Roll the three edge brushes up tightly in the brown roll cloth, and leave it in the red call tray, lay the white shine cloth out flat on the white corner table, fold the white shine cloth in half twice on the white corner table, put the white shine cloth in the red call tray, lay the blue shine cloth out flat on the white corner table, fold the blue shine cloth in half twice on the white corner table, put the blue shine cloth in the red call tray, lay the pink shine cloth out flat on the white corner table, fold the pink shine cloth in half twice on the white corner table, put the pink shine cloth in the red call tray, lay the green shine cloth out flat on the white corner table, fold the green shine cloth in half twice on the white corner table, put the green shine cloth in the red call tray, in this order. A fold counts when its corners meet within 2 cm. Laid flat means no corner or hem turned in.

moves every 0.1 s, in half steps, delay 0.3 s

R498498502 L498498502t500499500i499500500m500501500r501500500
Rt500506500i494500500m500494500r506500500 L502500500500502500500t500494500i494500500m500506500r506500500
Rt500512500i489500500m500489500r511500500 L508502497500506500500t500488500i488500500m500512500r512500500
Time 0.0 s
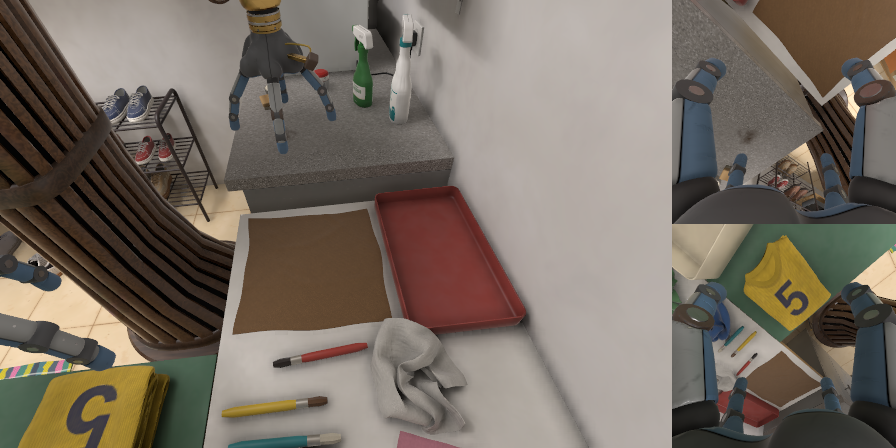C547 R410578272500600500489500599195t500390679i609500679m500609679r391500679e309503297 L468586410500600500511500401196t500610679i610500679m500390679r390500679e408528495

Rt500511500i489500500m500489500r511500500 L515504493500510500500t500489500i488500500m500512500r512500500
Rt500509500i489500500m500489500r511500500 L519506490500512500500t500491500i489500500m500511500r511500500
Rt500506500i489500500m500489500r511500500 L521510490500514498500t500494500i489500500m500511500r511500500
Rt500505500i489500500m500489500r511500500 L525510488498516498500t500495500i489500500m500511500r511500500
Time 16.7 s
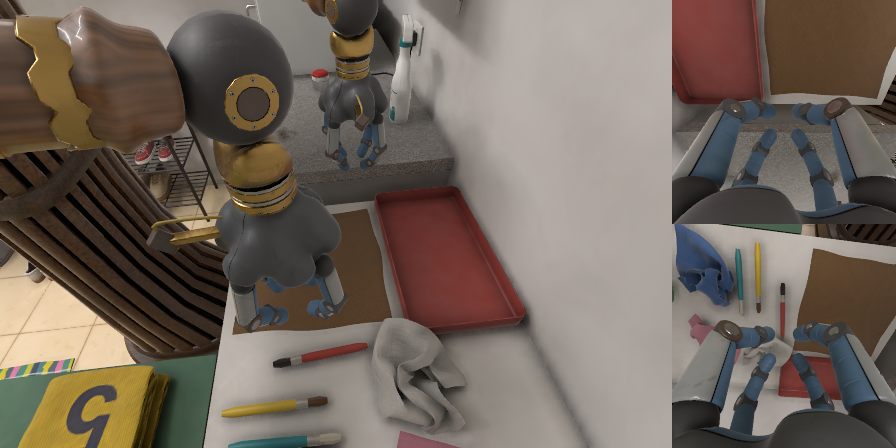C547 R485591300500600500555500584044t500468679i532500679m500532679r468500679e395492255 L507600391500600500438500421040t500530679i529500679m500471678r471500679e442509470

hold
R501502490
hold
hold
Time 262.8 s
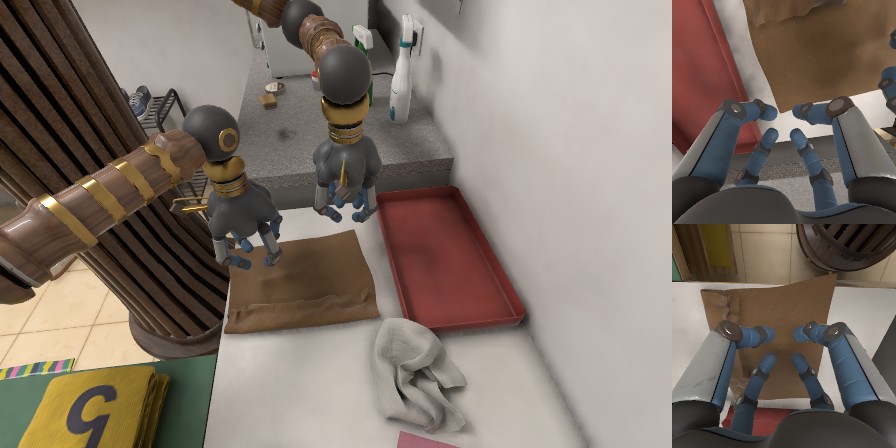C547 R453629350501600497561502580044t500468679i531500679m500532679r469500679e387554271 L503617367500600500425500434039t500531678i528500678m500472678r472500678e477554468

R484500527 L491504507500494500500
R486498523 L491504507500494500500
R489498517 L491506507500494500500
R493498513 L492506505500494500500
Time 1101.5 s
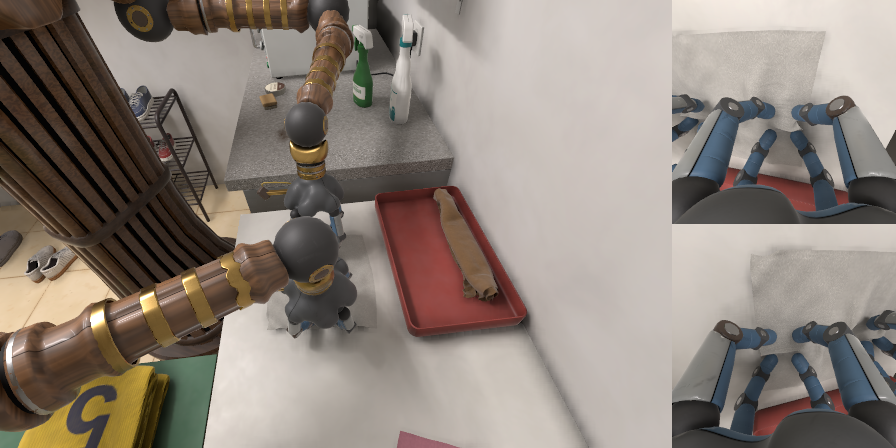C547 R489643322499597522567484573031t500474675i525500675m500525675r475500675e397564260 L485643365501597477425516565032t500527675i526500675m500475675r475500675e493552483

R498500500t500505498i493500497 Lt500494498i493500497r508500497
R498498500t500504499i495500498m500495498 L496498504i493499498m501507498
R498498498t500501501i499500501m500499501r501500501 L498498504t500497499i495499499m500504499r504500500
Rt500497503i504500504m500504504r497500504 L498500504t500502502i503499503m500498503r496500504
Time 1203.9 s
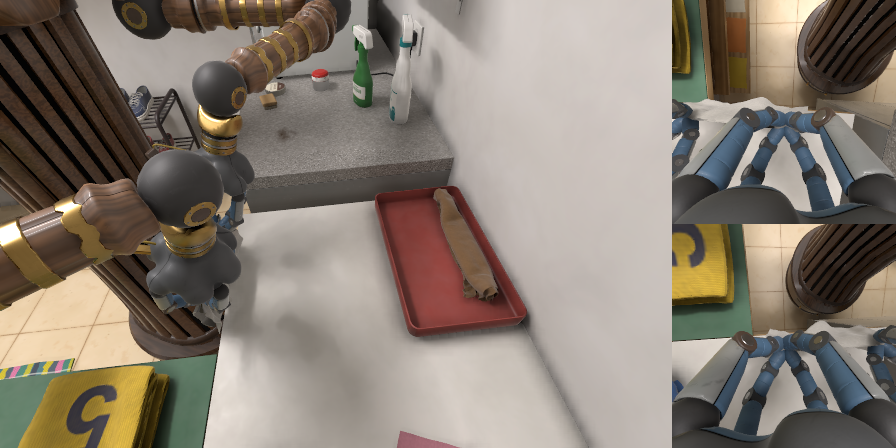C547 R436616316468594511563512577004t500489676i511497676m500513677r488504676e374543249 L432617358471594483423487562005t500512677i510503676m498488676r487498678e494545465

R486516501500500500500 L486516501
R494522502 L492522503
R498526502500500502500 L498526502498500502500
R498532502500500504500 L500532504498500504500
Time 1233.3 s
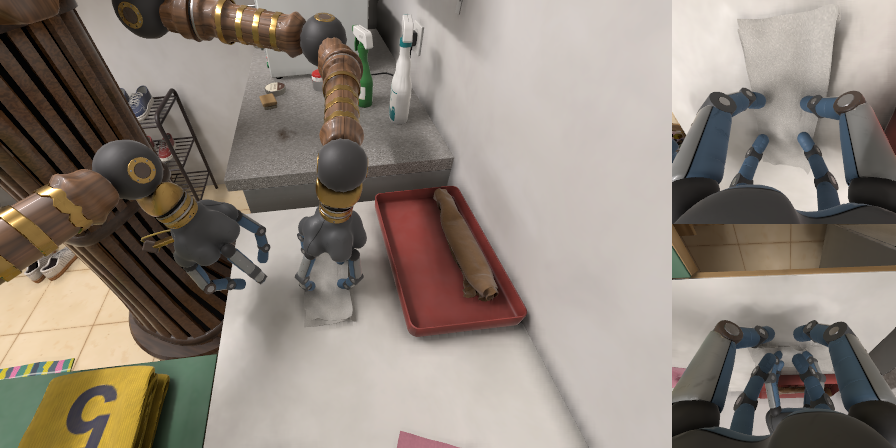C547 R453626334534594505560474576044t500468679i532500679m500532679r468500679e367554247 L491640344485599499566511574115t500566682i569500682m500432683r437502682e491558449

R499486462504498506500 L496488502t500492502r506500501
R499486460504498506500 L496492502r511501503
R501486458504498506500e469484494 L496494500t500496501
R501486460504498504500e476482498 L496494500
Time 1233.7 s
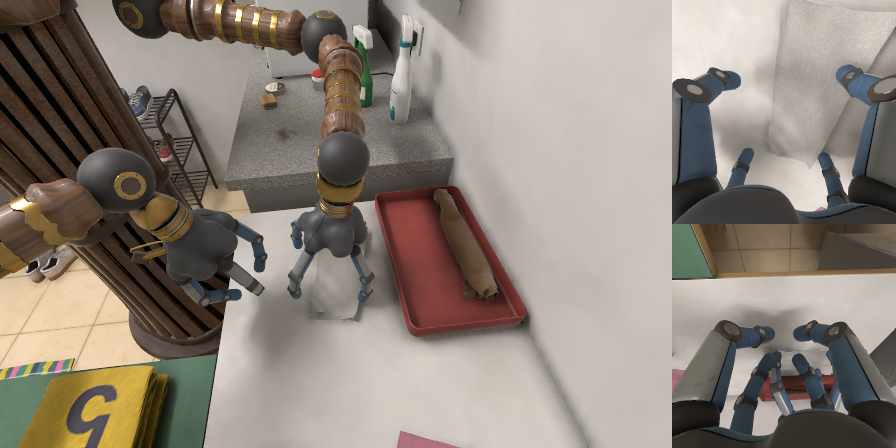C547 R453624326530595509560474576044t500468679i532500679m500532679r468500679e359550246 L491637345484599499565511575168t500597677i590500679m500410679r400499676e491557449

R501488460502498504500e478492498 L496492500
R499490464502500504500e480496498 L494492500
R501492464502500504500 L494494498e499492490
R501492468 L494496498
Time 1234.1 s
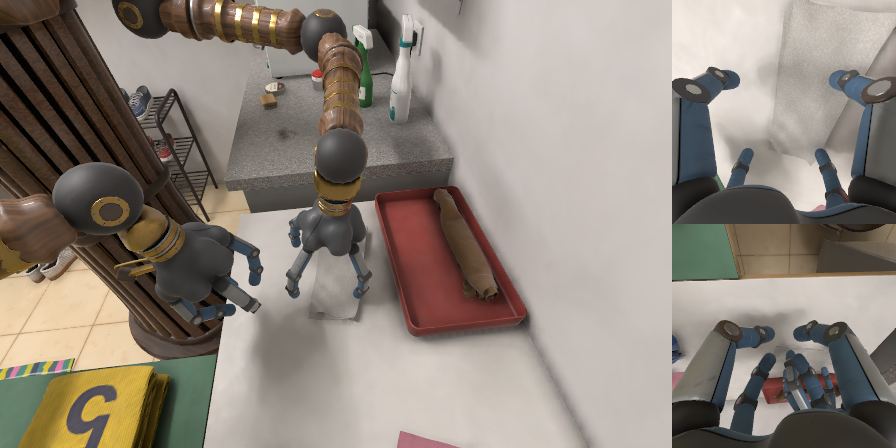C547 R453621317526596512560474576044t500468679i532500679m500532679r468500679e352547245 L490636344484599499565511576162t500591678i591500679m500410679r409500678e491556449

R502494470500500502500 L494494498
R502498474 L492494501
R502498474 L492494501
R500498476 L492496501
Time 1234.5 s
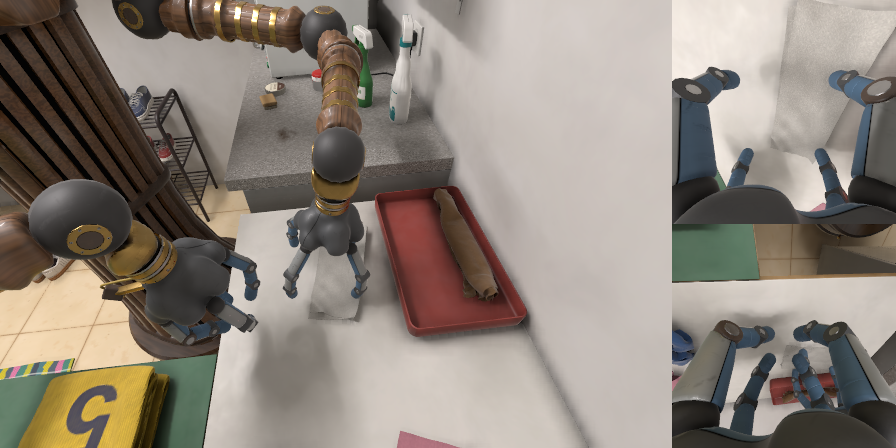C547 R453620309524596514560474576044t500468679i532500679m500532679r468500679e348546244 L489635344484599499565511575162t500591678i591500679m500410679r409500679e491555448

R500498478 L492496499
R501498482 L494496500
R501498488 L494496500
L494498500
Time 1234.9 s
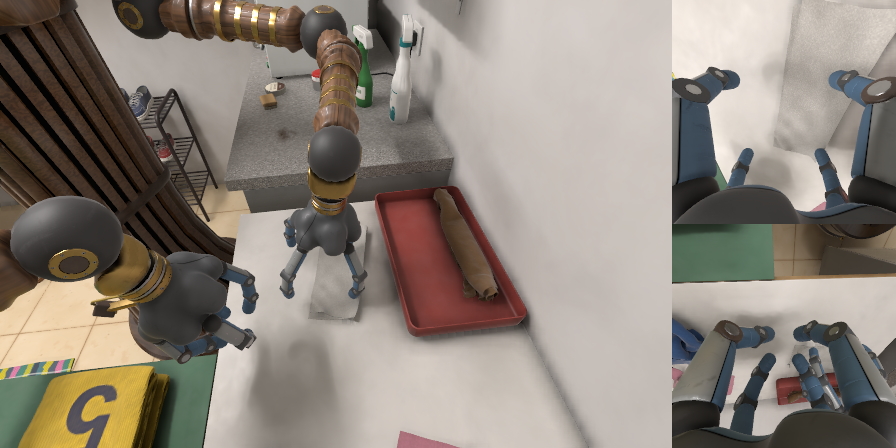C547 R454620303524596514560474576044t500468679i532500679m500532679r468500679e345546244 L488635343484599499565511575162t500591678i591500679m500410679r409500679e491554448

L492498501
R498498502 L492498503
L494498502
L494498502
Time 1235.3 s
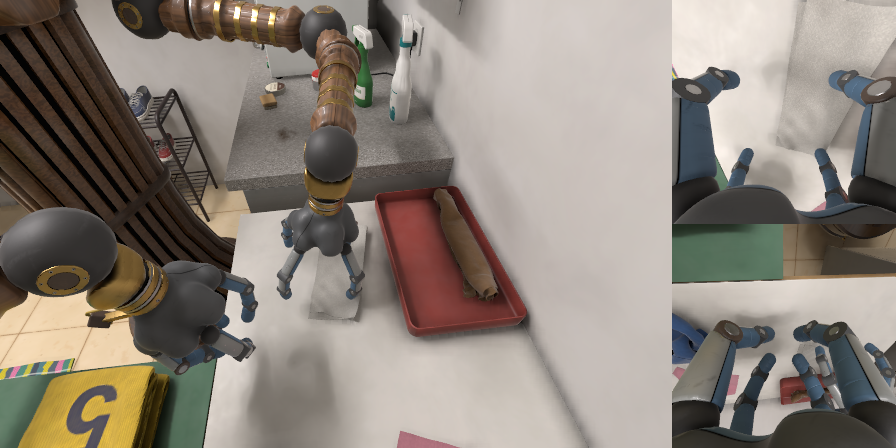C547 R454620300524596514560474576044t500468679i532500679m500532679r468500679e344546244 L486634342484599499565511575162t500591678i591500679m500410679r409500679e491554447

L494498502
L492498503
L492500503
L492500503
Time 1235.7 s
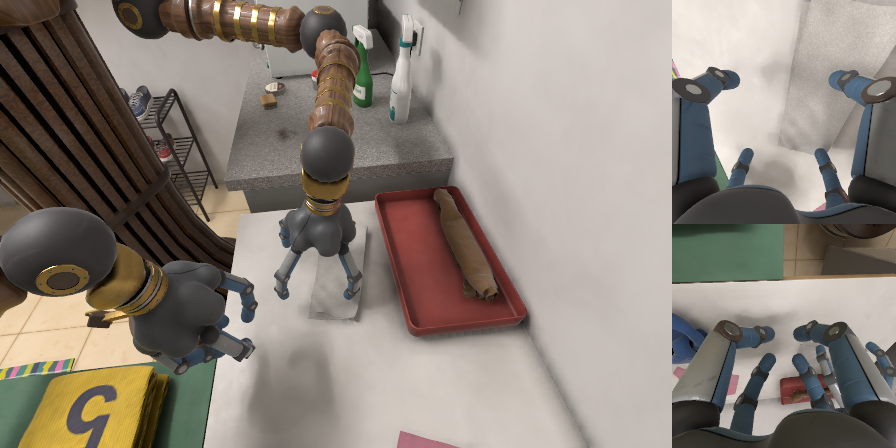C547 R454619300524596514560474576044t500468679i532500679m500532679r468500679e344546244 L485634342484599499565511575162t500591678i591500679m500410679r409500679e491555448

L492498503
L492498501
L492498501
L492498503
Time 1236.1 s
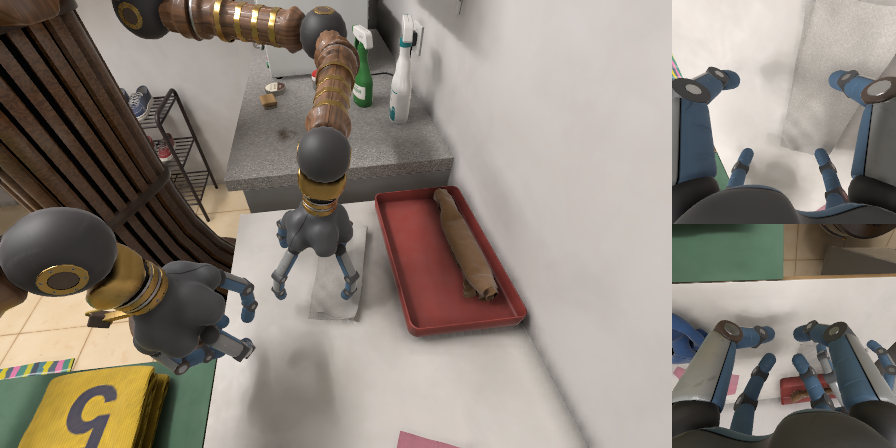C547 R454620300524596514560474576044t500468679i532500679m500532679r468500679e344546244 L484634342484599499565511575162t500591678i591500679m500410679r409500679e491555448

L494498502
L494498502
L494498502
L494498502
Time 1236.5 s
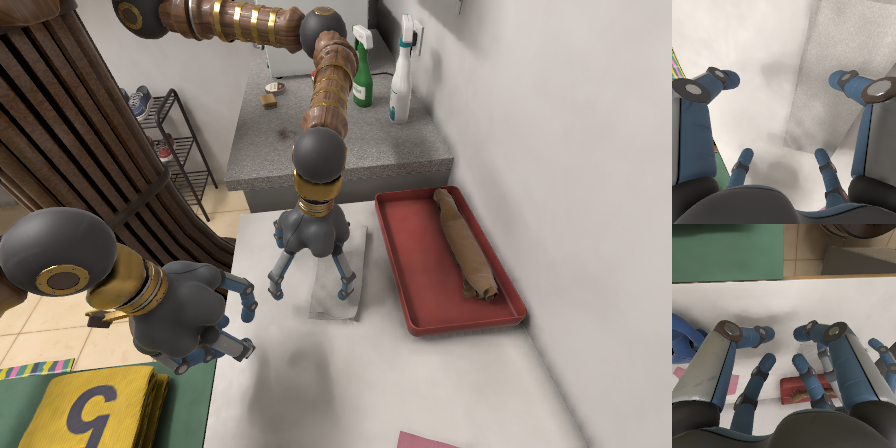C547 R454620300524596514560474576044t500468679i532500679m500532679r468500679e344546244 L482634342484599499565511575162t500591678i591500679m500410679r409500679e491555448

L494498502
hold
L496500502
hold
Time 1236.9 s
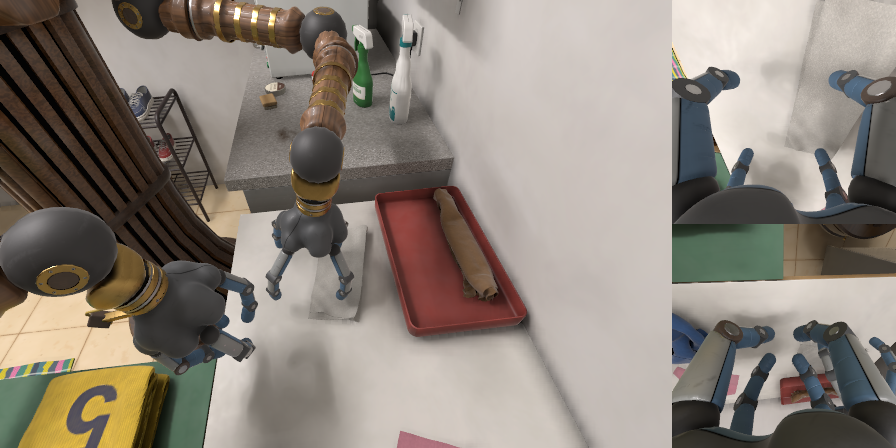C547 R454620300524596514560474576044t500468679i532500679m500532679r468500679e344546244 L481634342484599499565511575162t500591678i591500679m500410679r409500679e491555447

hold
L498500502
L498502502
L498506502
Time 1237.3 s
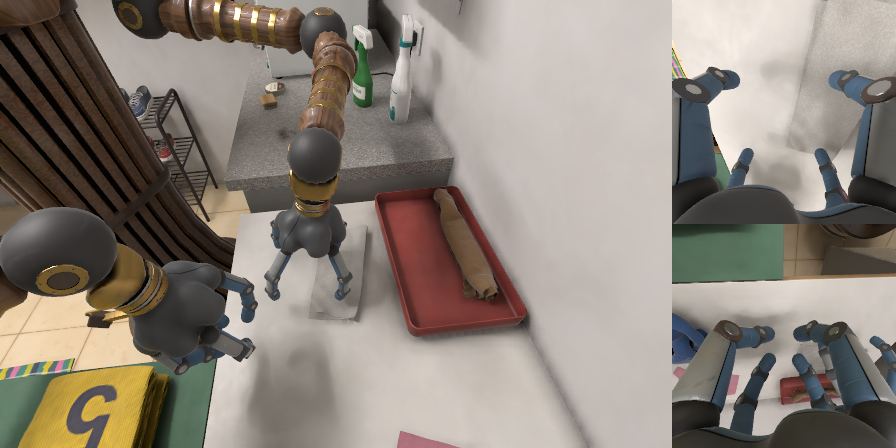C547 R454620300524596514560474576044t500468679i532500679m500532679r468500679e344546244 L481635342484599499565511575162t500591678i591500679m500410679r409500679e491555447

L498510502
L498514502
L498514502
L498512502
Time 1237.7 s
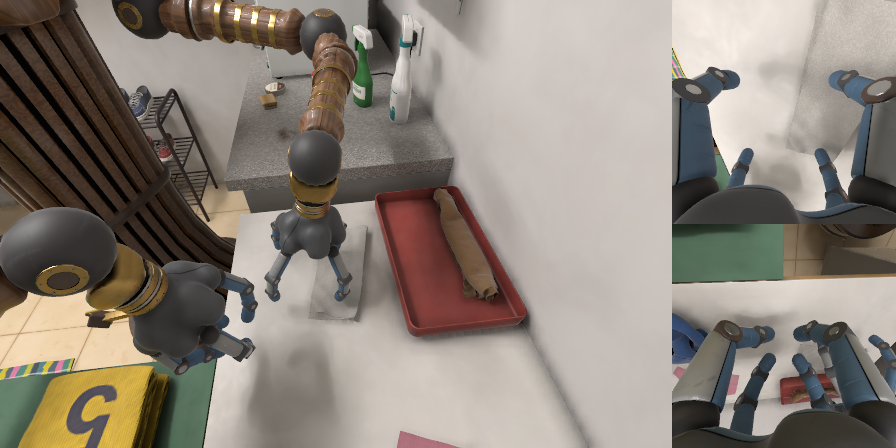C547 R454620300524596514560474576044t500468679i532500679m500532679r468500679e344546244 L481636342484599499565511575162t500591678i591500679m500410679r409500679e491556447

L498510502500500500500e498502494
L498508502
L500506502
L500506504
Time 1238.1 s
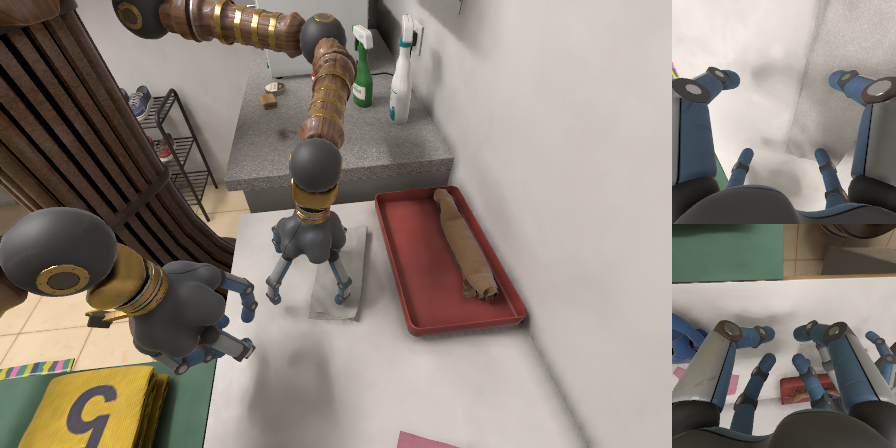C547 R454619300524596514560474576044t500468679i532500679m500532679r468500679e344546244 L481639342484599499565511575162t500591678i591500679m500410679r409500679e490558447

L500504504
L498504504
L498506502
hold
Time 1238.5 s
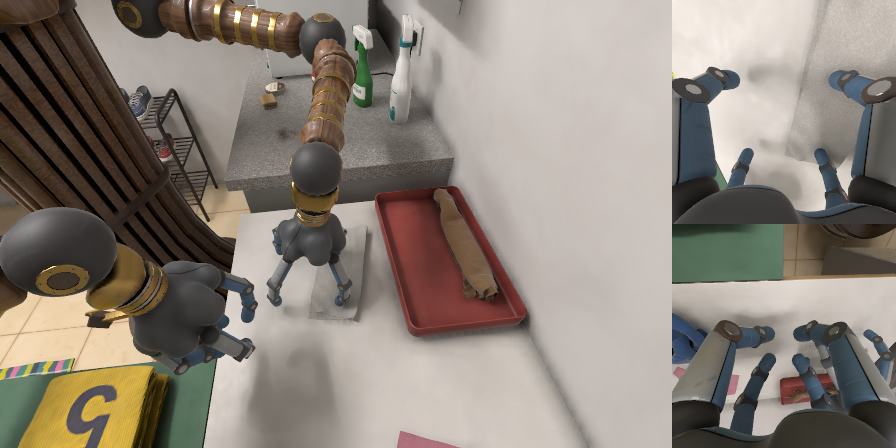C547 R454619300524596514560474576044t500468679i532500679m500532679r468500679e344546244 L481640342484599498565511575162t500591678i591500679m500410679r409500678e490558447

Lt500499501r500500501
hold
hold
hold
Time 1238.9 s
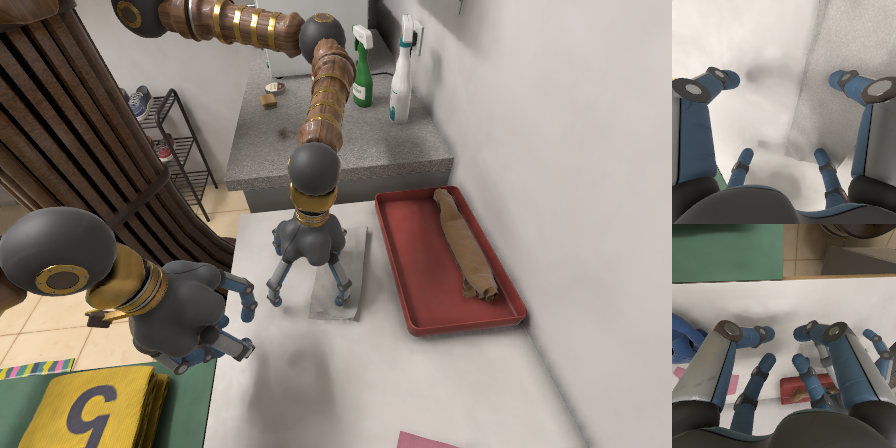C547 R454620300524596514560474576044t500468679i532500679m500532679r468500679e344546244 L481641342486599498565511576162t500591679i591500679m500410679r410499679e490558447

Lr499501500
L498500504
L498494504r498501500
L498484504
L498474502
L500468502r501500500
R498498502 L498468502r501500500
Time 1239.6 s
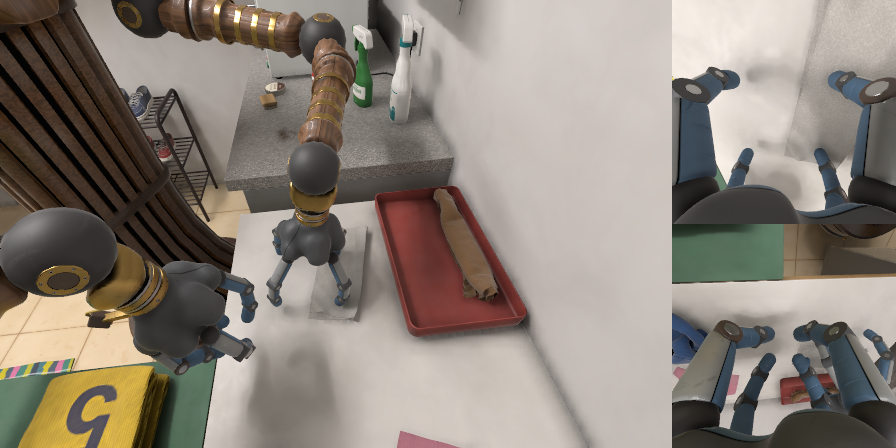C547 R454620300524596514560474576044t500468679i532500679m500532679r468500679e344546244 L481640342485599499565511575161t500590679i591500679m500410679r409500679e490558447

L498472502e501482492
L498480502
L500486502
L498492502
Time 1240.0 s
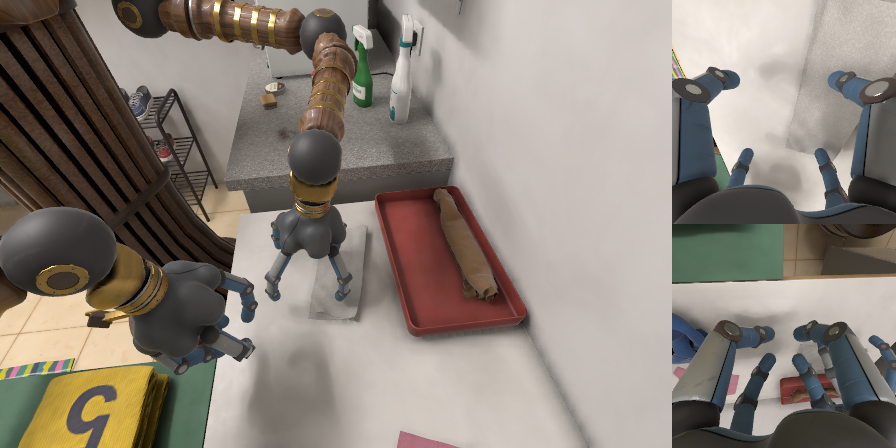C547 R454620300524596514560474576044t500468679i532500679m500532679r468500679e344546244 L481634342484599499565511575161t500590679i591500679m500410679r409500679e491554447

hold
hold
hold
L507498509500504500500
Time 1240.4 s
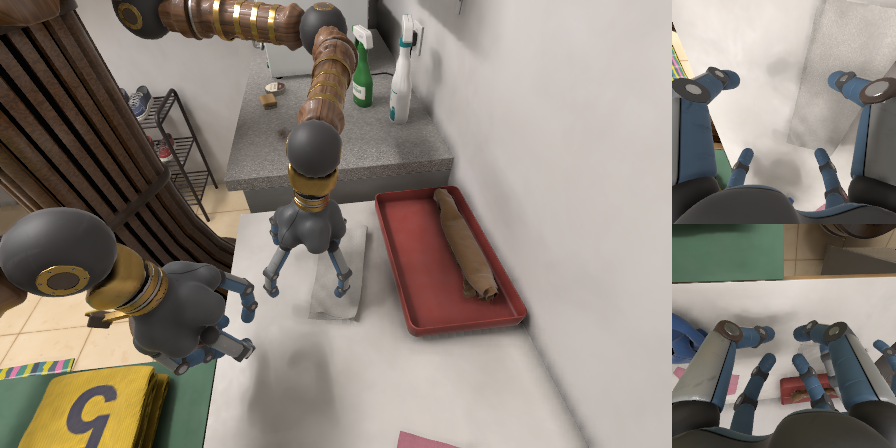C547 R454620300524596514560474576044t500468679i532500679m500532679r468500679e344546244 L481631342484599499565511575161t500590679i591500679m500410679r409500679e491553447

L517496515500508500500
L526494520500510500500
L528494522500512500500
L528492524500512500500
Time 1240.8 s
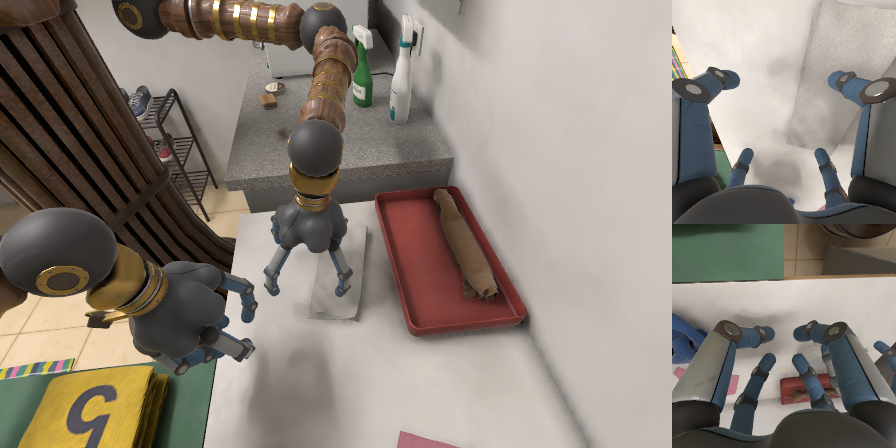C547 R454620300524596514560474576044t500468679i532500679m500532679r468500679e344546244 L483631343484599500567511573161t500590679i591500679m500409679r409500679e491553448

L528492524500512500500
L522494518500510498500
L513498513500506498500
L507504507
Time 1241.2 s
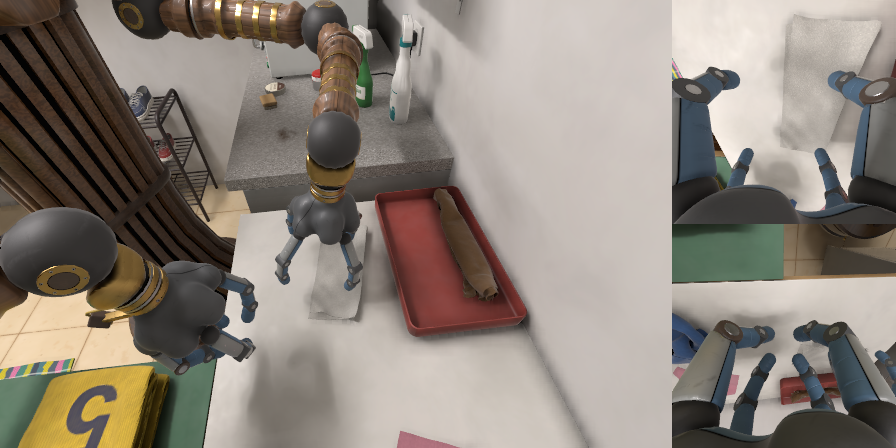C547 R454620300524596514560474576044t500468679i532500679m500532679r468500679e344546244 L489630348484599501573511567161t500590679i591500679m500409679r409500679e492553452

L502512504e499500492
L498520502
L498524502
L498524502
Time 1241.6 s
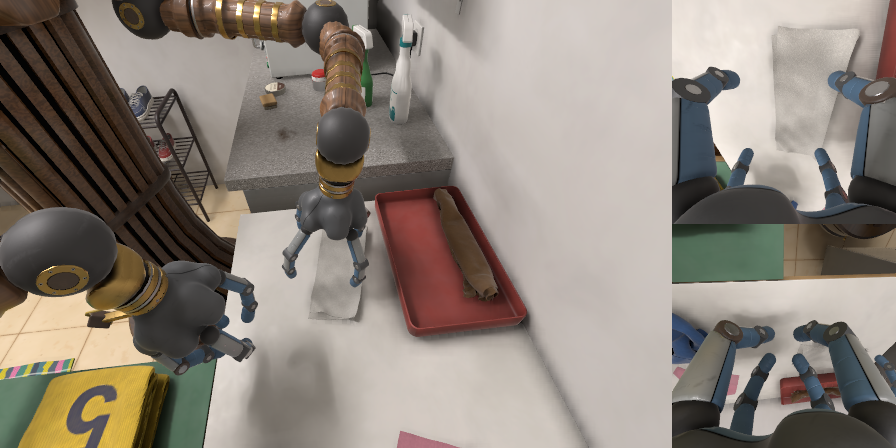C547 R454620300524596514560474576044t500468679i532500679m500532679r468500679e344547244 L491631350484599501575511565161t500590679i591500679m500409679r409500679e492552452

L498522502
L498516502
L500510502
L500506502
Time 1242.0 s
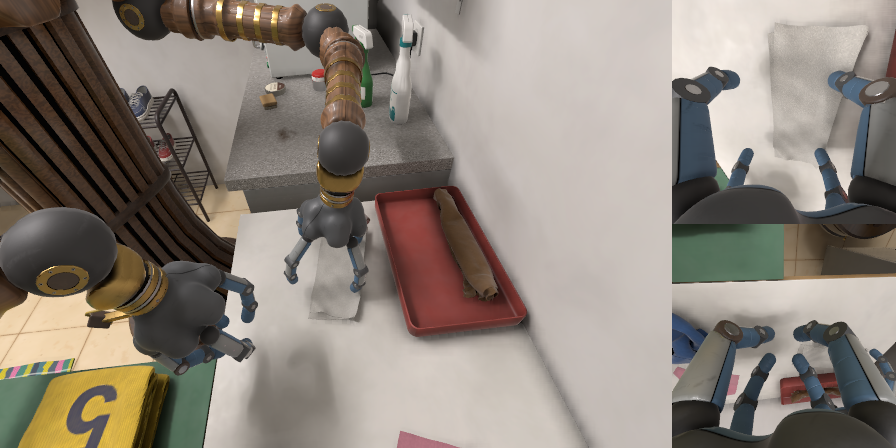C547 R454620300524596514560474576044t500468679i532500679m500532679r468500679e344547244 L491637350484599502575511565161t500590679i591500679m500409679r409500679e492555452

L498506502
L498504502
L498504502
L498504502
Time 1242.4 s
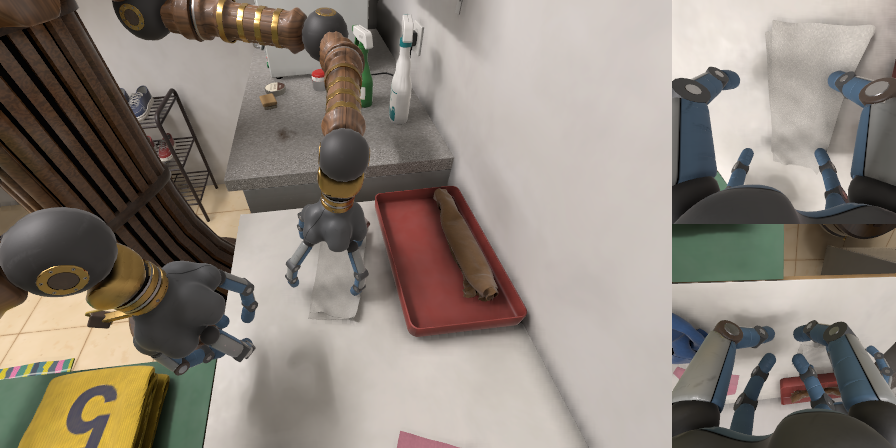C547 R454620300524596514560474576044t500468679i532500679m500532679r468500679e344547244 L491639350485599502575511565161t500590679i591500679m500409679r409500679e492557452

hold
L498502504
L498502504
L498502502
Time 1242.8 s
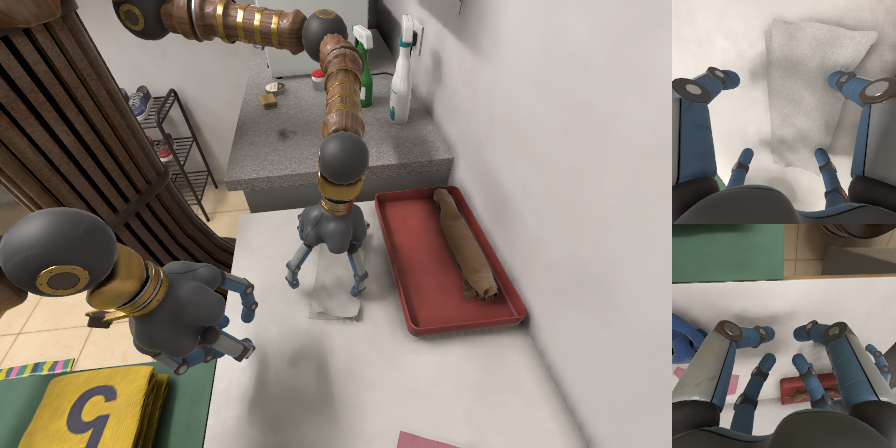C547 R454620300524596514560474576044t500468679i532500679m500532679r468500679e344547244 L491640349485599501575511565161t500590679i591500679m500409679r409500679e492557452

L498504502
Lt500501499
hold
hold
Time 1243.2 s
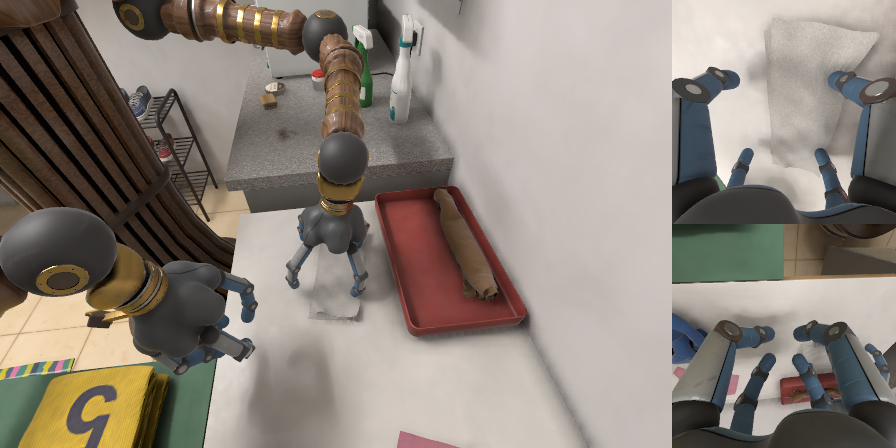C547 R454620300524596514560474576044t500468679i532500679m500532679r468500679e344547244 L491640349485599501575511565161t500590679i591500679m500409679r409500679e492558452

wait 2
L500506504502502504500t500497501i497500501m500503501r504500501
L500508504t500492501i489500501m500511501r512500501
L500510504t500484501i477500501m500523501r523500501
L500512504t500476500i467500498m500533498r535500499
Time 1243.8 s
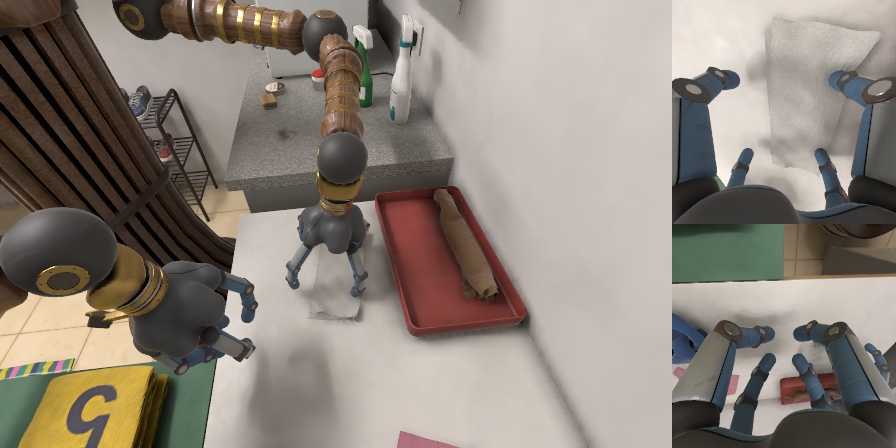C547 R454620300524596514560474576044t500468679i532500679m500532679r468500679e344547244 L491640349485599501575511565162t500591678i591500679m500410679r409500679e492558452

L500512504t500477499i471500497m500529497r532501498
L500512502502500506500i483500497m500517497r519501498
Lt500498500i501500500m500499500r500501500
L498508502t500500501i507500501m500492501r493500501
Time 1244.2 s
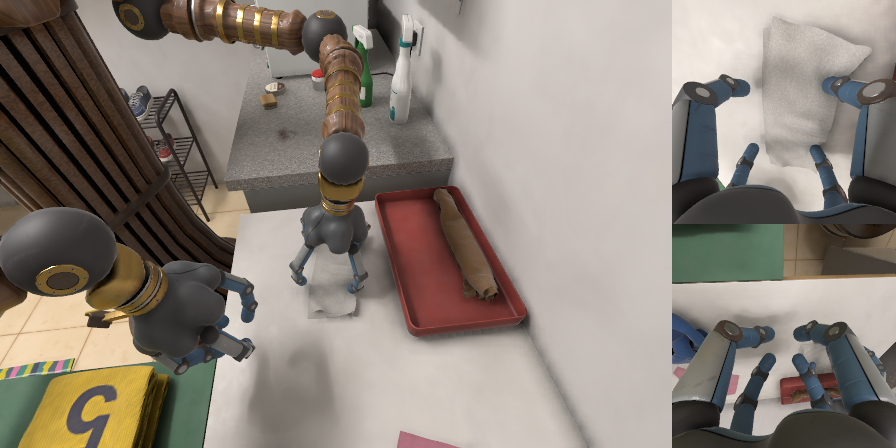C547 R454620300524596514560474576044t500468679i532500679m500532679r468500679e344547244 L492641350486599501576510564117t500573679i564500679m500437679r435499679e491558452

L500508502t500508501i517500502m500483502r483500502
L502508502t500501501i507500501m500493501r490500502
L502508504t500507501i508500501m500492501r485500502
L502510504t500504501i502500500m500499500
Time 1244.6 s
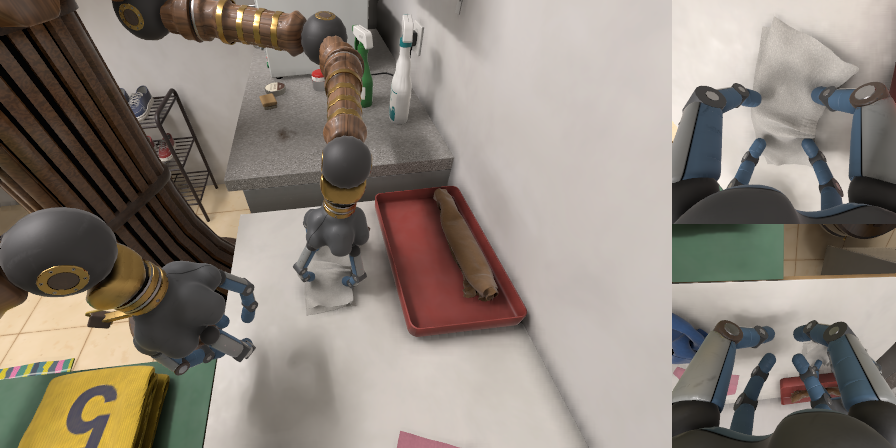C547 R454620300524596514560474576044t500468679i532500679m500532679r468500679e344547244 L493641350485599503576510565104t500564678i559500678m500441678r444500677e491558451

L504510504t500511501i507500500m500493500r480501501
Lt500507501i501500500m500499500r485502502
L502512504t500511500i505500500m500495500r481502501
L502512504t500507500i501500500m500499500r486503501
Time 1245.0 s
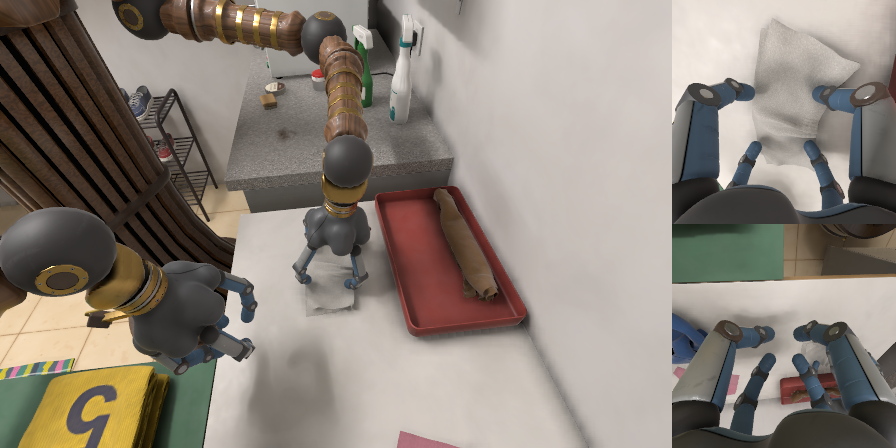C547 R454619300524596514560474576044t500468679i532500679m500532679r468500679e344547244 L493641349485599502576510565115t500566679i568500679m500432679r436499678e491558451

L504514504
Lt500500501i498500500m500502500r498502501
L502514504t500496500r503502501
L502514504r505502501
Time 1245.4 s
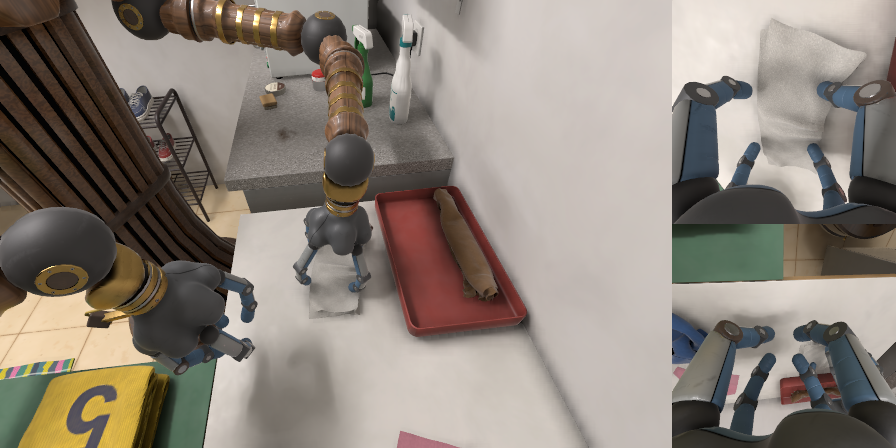C547 R454619300524596514560474576044t500468679i532500679m500532679r468500679e344547244 L494641349485599501576510564127t500575679i572500679m500428679r426498678e491558451

Li495500499m500505499r505502500e497502486
Lt500489499i482500498m500518498r517503499
Lt500482498i473500495m500527495r527503496
L496512504t500485499i481500497m500519497r520503498
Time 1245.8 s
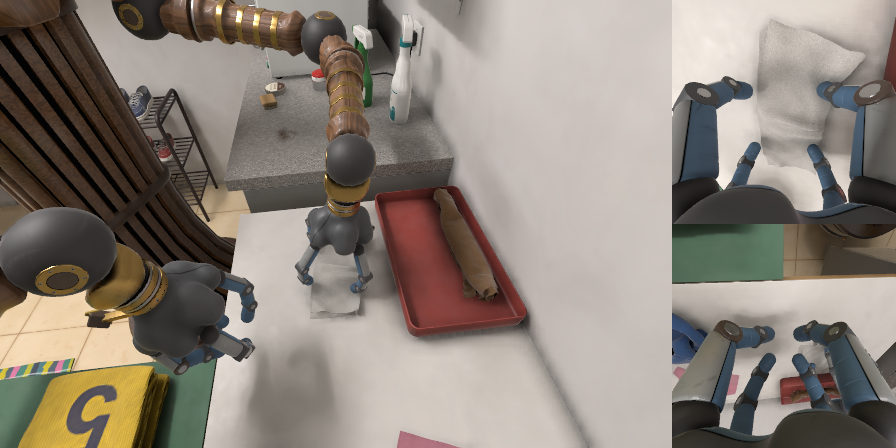C547 R454620300524596514560474576044t500468679i532500679m500532679r468500679e344547244 L495641349486599501576510564123t500572679i570500679m500430679r428497678e491557451

Lt500490500i490500499m500510499
Lt500495501r503500501
Li500500502m500500502r500500502
Lr499500502
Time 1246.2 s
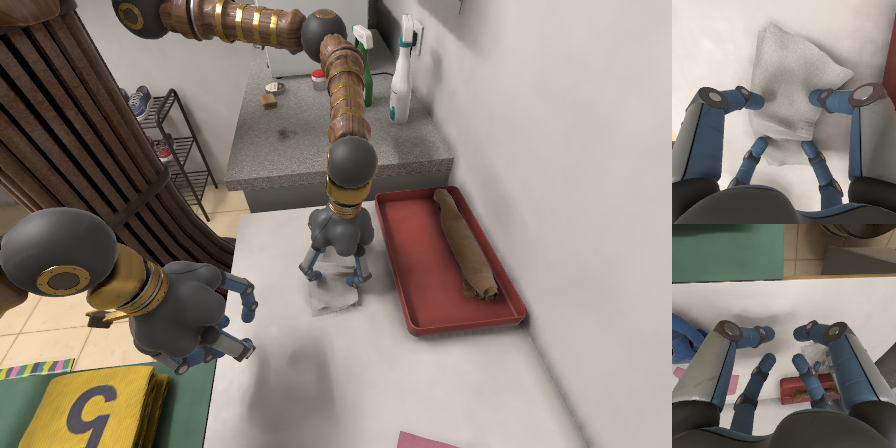C547 R454620300524596514560474576044t500468679i532500679m500532679r468500679e344546244 L495642349485599502576510565083t500556677i547500675m500454675r450500676e491557450

hold
Li501500501m500499501r498500502
L498508502498500504500t500504502i506500501m500494501r494500502
L498510502496500504500t500503502m500494501
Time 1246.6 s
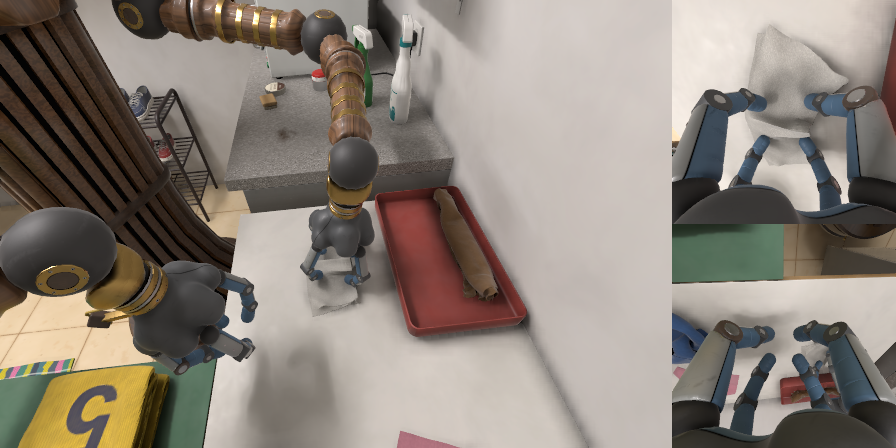C547 R454619300524596514560474576044t500468679i532500679m500532679r468500679e344546244 L495642349485599503576510565078t500551677i546500677m500454677r452500677e491557450

Lt500510502i513500501m500487501r487500502
L500512502t500505502i506500501m500494501r493500502
L502512502t500511502i509500501m500491501r487500502
Lt500509502i502500500m500498500r490500502
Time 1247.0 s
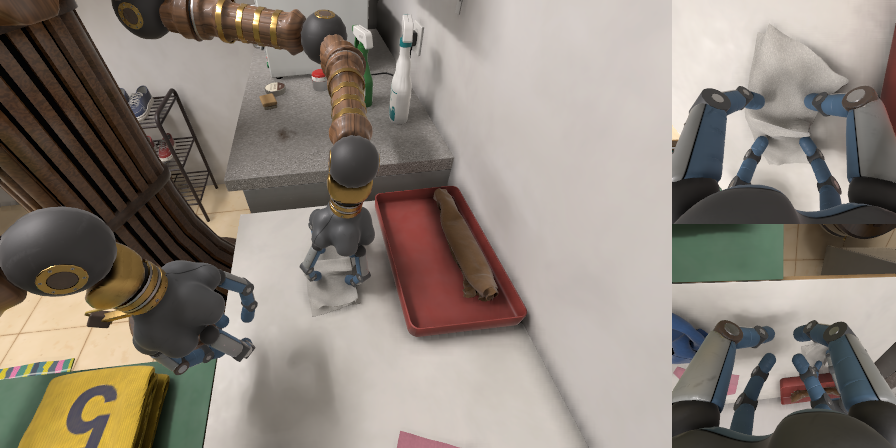C547 R454619300524596514560474576044t500468679i532500679m500532679r468500679e344546244 L495642349485599501576511565086t500552677i553500678m500447679r449500677e491557451

L504514504t500513502i503500500m500497500r486500502
L504514504t500510502i499500500m500501500r489501502
L504514504t500510502r489501502
Lt500503502i497500500m500503500r497501502
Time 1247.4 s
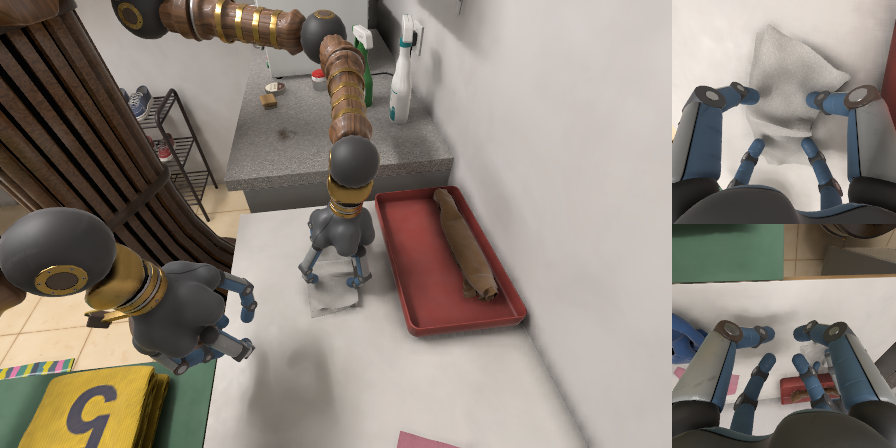C547 R454619300524596514560474576044t500468679i532500679m500532679r468500679e344546244 L496641349485599501576511565095t500555678i560500679m500441679r444499678e491557451

L504516504t500498500i492500498m500508498r505501500
Lt500490499i483500496m500517496r516501498
L502516504t500483496i474500492m500526492r526503493
L500514504t500481496i474500492m500526492r527502492
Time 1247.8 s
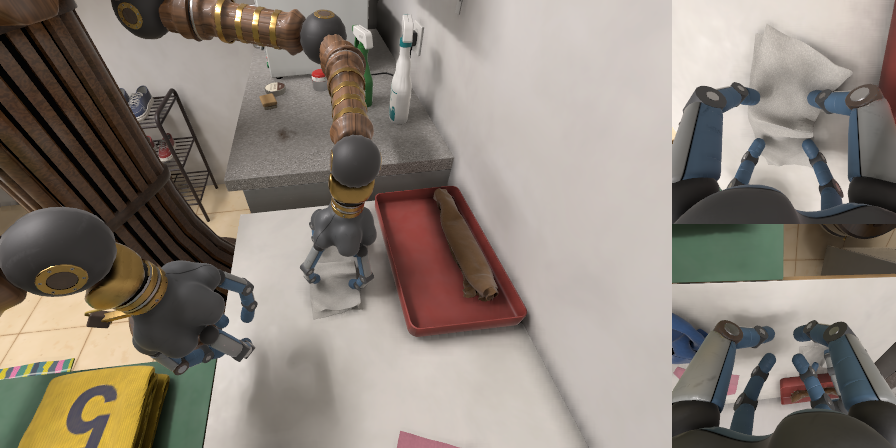C547 R454619300524596514560474576044t500468679i532500679m500532679r468500679e344546244 L497641349485599501576511565093t500556678i557500679m500444679r443498678e491557450

L498510504i484500495m500516495r517501495
L498504502t500492499i490500498m500510498r510500498
L500500502t500492499i490500498m500511498r510500498
L500498502t500492499i489500497m500511497r510500497
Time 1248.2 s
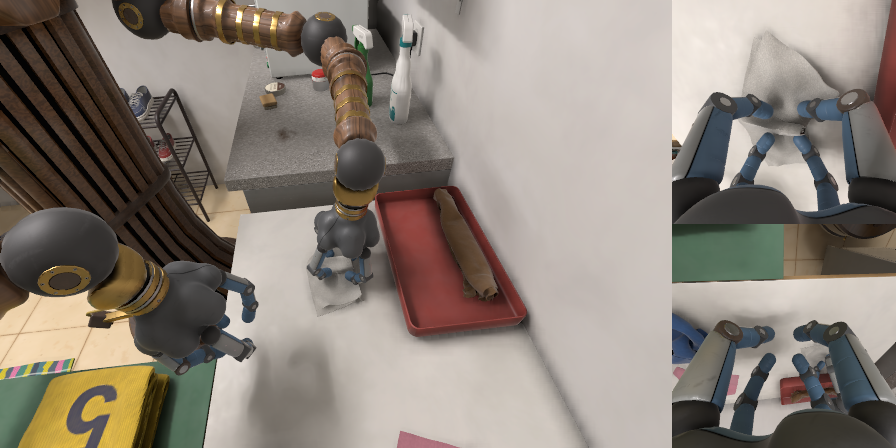C547 R454620300524596514560474576044t500468679i532500679m500532679r468500679e344546244 L498643349484599502576511564044t500534672i529500671m500471671r471500671e491558450

L502492504t500492499i490500497m500510497r510500497
L504486504t500493499i492500498m500508498r508500498
L504484502t500494499i494500499m500507499r507500499
L502486502t500495499i494500499m500506499r506500499
